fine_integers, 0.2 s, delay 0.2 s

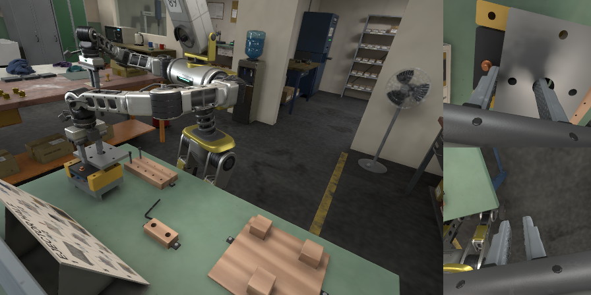R 366 -340 291, 0 0 -100, 23 -97 0, 17. L 509 19 137, -1 0 -100, -95 -30 1, 48. Base. Camera 667 821 590, -62 -63 -47, -74 66 9
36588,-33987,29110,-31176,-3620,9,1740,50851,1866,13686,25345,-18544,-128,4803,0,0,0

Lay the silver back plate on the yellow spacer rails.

36480,-33989,29155,-31176,-3621,-10,1739,54355,2957,13849,25146,-18662,-158,3790,2,1,1
